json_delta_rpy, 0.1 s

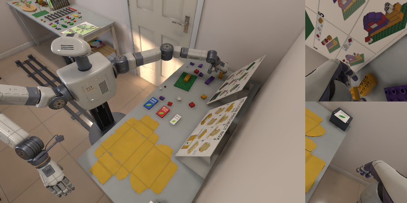R 463 -377 131, 0 0 -100, 100 0 0, 96, tips 15 -12 123, 21 106 124, 4 106 125, -13 107 122, -28 104 102. L 476 874 53, -23 44 -87, -89 -45 1, 26, tips 15 -18 124, 15 -75 125, 6 -43 74, -10 -40 66, -21 -39 59. Base. Camera 882 -186 930, -48 40 -78, 66 75 -2

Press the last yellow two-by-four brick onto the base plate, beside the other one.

{"left": {"position": {"x": 2.0, "y": 2.9, "z": -4.1}, "rotation": {"roll": 0.6, "pitch": 0.1, "yaw": 0.1}, "grip": 0.30}}
